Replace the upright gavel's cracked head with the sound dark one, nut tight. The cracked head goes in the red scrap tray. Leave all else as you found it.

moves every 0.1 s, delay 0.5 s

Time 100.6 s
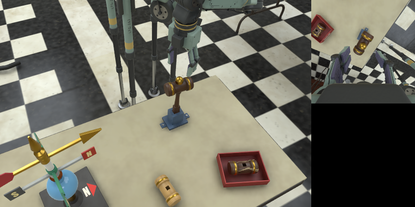C551 R519642413500600500418500558070e579615471

hold
hold
hold
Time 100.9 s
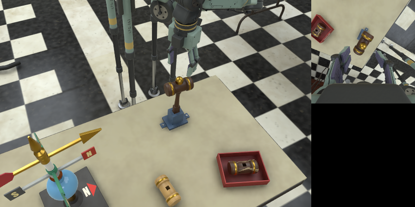C551 R519642413500600500418500558070e579615471

done
